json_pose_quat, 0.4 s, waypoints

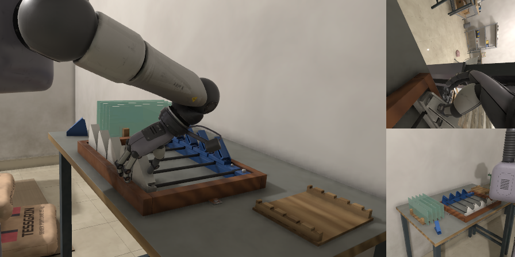R 109 -335 872, 20 39 -90, -91 41 -3, 40, tips 9 12 103, 20 65 106, 6 65 105, -8 34 55. Base. Camera -373 -752 1113, 83 51 -22, 54 -84 7
{"arm": {"position": [0.109, -0.335, 0.872], "rotation": [0.198, -0.532, 0.816, 0.111], "gripper": 0.040, "thumb": [0.009, 0.012, 0.103], "index": [0.020, 0.065, 0.106], "middle": [0.006, 0.065, 0.105], "ring": [-0.008, 0.034, 0.055]}, "base": [0.000, 0.000, 0.000]}

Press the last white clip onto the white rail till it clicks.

{"arm": {"position": [0.110, -0.334, 0.882], "rotation": [0.187, -0.536, 0.814, 0.124], "gripper": 0.035, "thumb": [0.017, 0.017, 0.105]}, "base": [0.000, 0.000, 0.001]}
